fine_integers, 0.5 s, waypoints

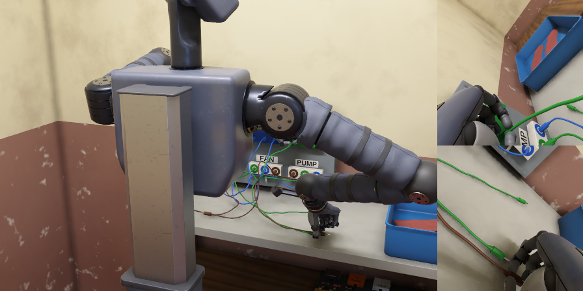R 331 -279 15, 1 -9 -100, 99 -16 3, 0, tips 18 37 105, 19 57 107, 7 44 65, -10 40 58, -21 41 52. L 594 -139 206, 24 -34 -91, 5 94 -34, 0, tips 17 -37 106, 18 -57 108, 7 -44 74, -10 -40 66, -21 -39 59. Base. Camera -971 -456 673, 90 34 -28, 35 -94 -2
33110,-27893,1526,23366,19809,-759,0,1773,3700,10463,1884,5659,10714,667,4370,6499,-975,4044,5781,-2143,4051,5240,59444,-13914,20602,81,28461,-5114,0,1733,-3676,10631,1842,-5698,10798,666,-4357,7365,-984,-4035,6553,-2111,-3914,5943,0,0,0

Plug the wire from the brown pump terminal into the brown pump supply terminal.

35720,-28002,4907,23346,19785,-742,0,1872,4398,10165,2092,4662,10216,668,4472,6239,-1022,4238,5565,-2150,4174,5003,60000,-13783,20701,80,28459,-5118,0,1927,-4924,9842,2174,-4090,9946,668,-4357,7065,-981,-4040,6272,-2110,-3915,5750,-7,0,0
